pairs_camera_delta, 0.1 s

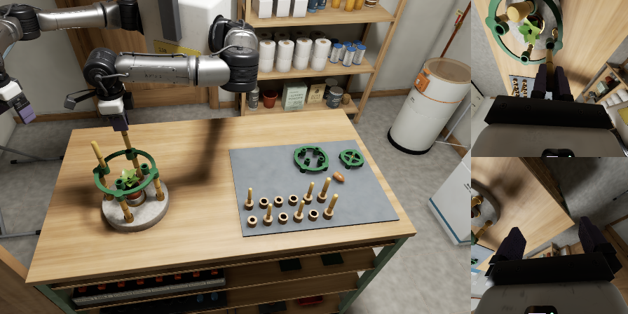R -652 -131 925, -2 68 73, -92 -31 26, 94. L -316 -91 862, -2 68 73, -13 -73 67, 14. Base. Camera 882, 2 -68 -73

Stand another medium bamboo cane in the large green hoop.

R: position x=+1 y=+0 z=+0 rotation rx=+0.0 ry=+0.0 rz=-0.1 | L: position x=-6 y=+4 z=+5 rotation rx=-0.2 ry=-0.2 rz=+0.1 grip=-14 | base forward=+0 left=+0 turn_left=+0.0
